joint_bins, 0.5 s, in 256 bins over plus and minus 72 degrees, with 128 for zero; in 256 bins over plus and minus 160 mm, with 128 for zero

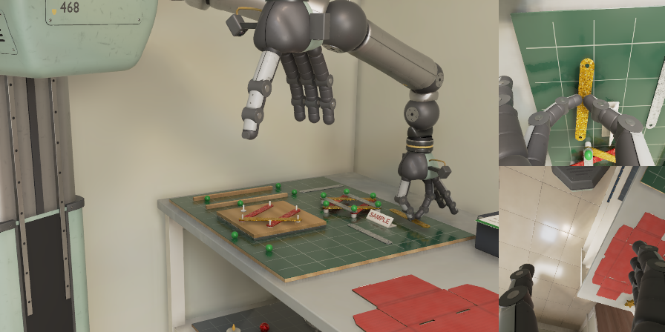R joints 120 11 -113 97 -69 27 85, 513 -21 357, 0 0 -100, 0 100 0, 126, tips 0 -75 145, 23 74 147, 0 74 147, -23 74 147. L joints 72 23 114 51 67 -4 -109, 441 646 42, 0 0 -100, -53 -85 0, 1, tips 0 11 145, 23 -92 138, 0 -7 146, -23 -93 137. Torso joints 880. Base. Camera 948 -688 487, -58 78 -24, 81 59 0

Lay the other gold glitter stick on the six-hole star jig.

128 128 128 128 128 128 128 255 128 128 128 128 128 128 128 128 128 128 128 128 137 118 126 161 131 124 127 0 128 128 128 128 128 128 128 128 128 128 129 128 128 128 128 128
